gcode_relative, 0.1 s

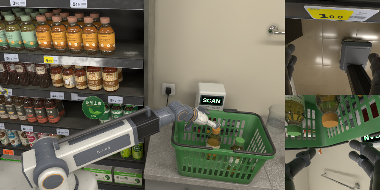R 465 -739 261, 54 -67 -51, 80 59 7, 59, tips 0 -39 145, 12 38 146, -12 38 146. L 532 414 239, 0 0 -100, 0 -100 0, 126, tips 0 75 145, 12 -74 147, -12 -74 147. Camera -427 -553 915, 85 13 -52, 15 -99 -1

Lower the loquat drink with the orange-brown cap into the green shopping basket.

T1 G91 G1 X-5.2 Y6.0 Z17.9 A0.0 B0.0 C0.0 S59.8
